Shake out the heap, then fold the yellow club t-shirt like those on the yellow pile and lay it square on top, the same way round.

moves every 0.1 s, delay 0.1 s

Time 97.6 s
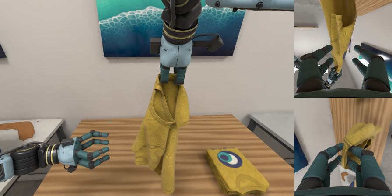C527 R517529338504582558496558418000t519496632i519511632m481506632r481492633e571497256 L464589331595508529471500596050t519533631i519467631m481467631r481533631e375559253 E503527

Re503483502 Le502482507
Re502487502 Le502486506
R501499498 L501498499
Re501493501 Le501492503
hold
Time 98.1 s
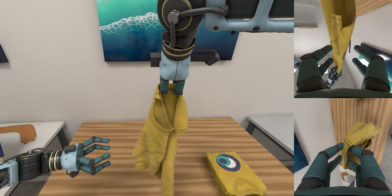C527 R517535338504582557496557418000t519496632i519511632m481506632r481492633e573498256 L464595331595508529471500596050t519533631i519467631m481467631r481533631e376559255 E503527

hold
hold
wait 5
R502499498500502501500 L502499498500499500500
R502499499499504501500e499502505 L504498498
R503499499499507502500 L506498497500498499500
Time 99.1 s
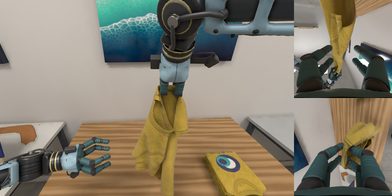C527 R517536338504582557495557418000t519496632i519511632m481506632r481492633e573498257 L464595331595508529471500596050t519533631i519467631m481467631r481533631e376559255 E503527

R504499500499509502500e498504509 L508497497501497499500
R504499500499511502500e498506511 L510497496501496499500
R505499500498512503500e498507513 L511497496501496499500
R505499500498513503500e495505510 L511497496500496499500e499505498
R505499500498514503500 L512497496500496499500e500505498
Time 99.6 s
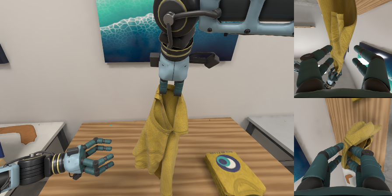C527 R518535339509583554482555418000t519496632i519511632m481506632r481492633e572500260 L467595330594507533467500594050t519533631i519467631m481467631r481533631e376560254 E503527

R505499500499514503500 L512496496501496499500
R505499500499514503500 L512496495501496499500
R505499500498514503500 L512496496501496499500
R505499500498514503500 L512496496501496499500
R506499501498514503500e493503508 L512496496501496499500
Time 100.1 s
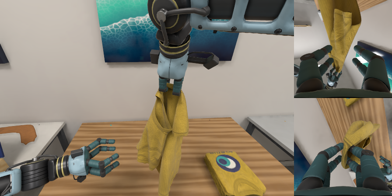C527 R520535339516585550464552422000t519496632i519511632m481506632r481492633e568500262 L472593329592505539461499592050t519533631i519467631m481467631r481533631e376561254 E503527

R505500501498514503500e496506511 L512497496500496499500
R505499500498514503500 L512497496500495499500
R505499500499514504500 L512497496500496499500
R505499500499514504500 L512496496501496499500
R506499500499514503500 L512496495501496499500
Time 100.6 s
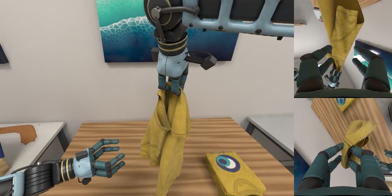C527 R521535340521587544447548430000t519496632i519511632m481506632r481492633e566501265 L476592328590504544456500590050t519533631i519467631m481467631r481533631e376562254 E503527

R506499500498514503500 L512496495501496499500
R506499500498514503500 L512497496501496499500
R505499501498514503500 L512497496501496499500
R505499501498514503500 L512497496500495499500
R505499500498514503500 L512497496500495499500
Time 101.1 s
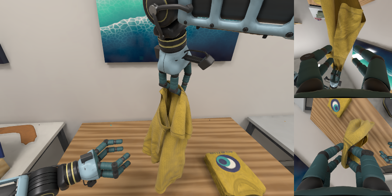C527 R523535340525590537433543440000t519497632i519511632m481506632r481492633e562502267 L480591327587502549451499587050t519533631i519467631m481467631r481533631e376564256 E503527

R505499500498514503500 L512497495501496499500
R505500500498513503500 L512496495501496500500
R506499500499514503500 L512496495501496500500
R506499500499514503500 L513497496501496499500
R506499500499514503500 L513497496501496499500
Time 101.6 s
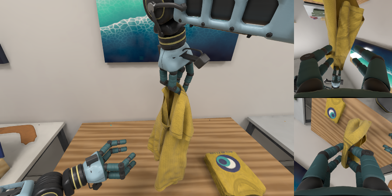C527 R525535341528592529421539453000t518497632i519511632m481506632r481492633e559504269 L485590326584501554446499584050t519533631i519467631m481467631r481533631e377566258 E503527

R506499500498514504500 L512497496501496499500
R505499501498514504500 L512497496500496499500
R505500501498514503500 L512496496500496499500
R505500500498514503500 L512497496500495499500
R506500500498514503500 L512497496501495499500
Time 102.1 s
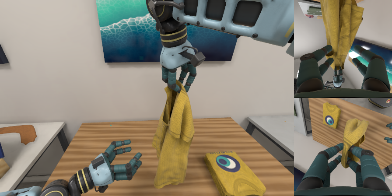C527 R527535341528594521411534469000t518497632i519511632m481506632r481492633e556506272 L489589325581499559441500581050t519533631i519467631m481467631r481533631e379567262 E503527

R506499500498513503500 L512497496501495499500
R506499500498513503500 L512497496501496500500
R506499500499514503500 L512497496501496500500
R505500500499513503500 L511497496501496499500
R505499500499512503500 L511497496500496499500
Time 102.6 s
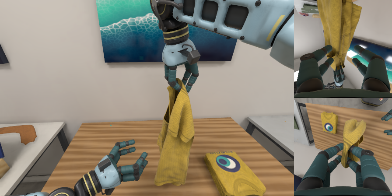C527 R528535342527595514405529486000t518497632i519511632m481506632r481492633e553509274 L493588324577497564436500577050t519533631i519467631m481467631r481533631e382568267 E503527

R505499500499510502500 L509497497
R504499499499508502500 L507498497500498500500
hold
hold
R501500498 L502499498
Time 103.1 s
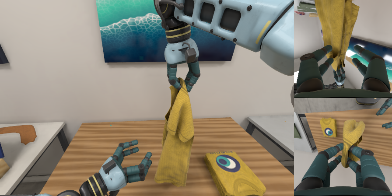C527 R529535342526596509404526497000t518497632i519511632m481506632r481492633e552510276 L496587324574497567433500575050t519533631i519467631m481467631r481533631e383568270 E503527

hold
hold
hold
hold
E496511
